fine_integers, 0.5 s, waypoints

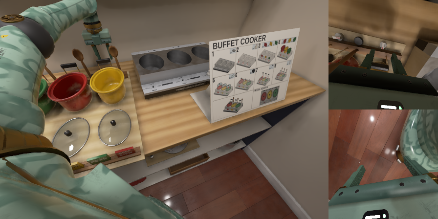R 83 -323 363, -26 0 -97, -1 100 0, 110. L 548 611 968, -1 1 -100, 73 -69 -1, 47. Base. Head 30 50. Camera 178 38 1264, 56 32 -77, 50 -87 0
8252,-32303,36271,155,-28818,-9,11000,54766,61092,96752,-28757,-12400,40,4671,0,0,0,5245,8730

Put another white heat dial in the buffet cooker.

8269,-32312,36272,147,-28818,-4,11000,54747,61170,87124,-28804,-12295,-54,4671,4,-3,-1,5239,8730
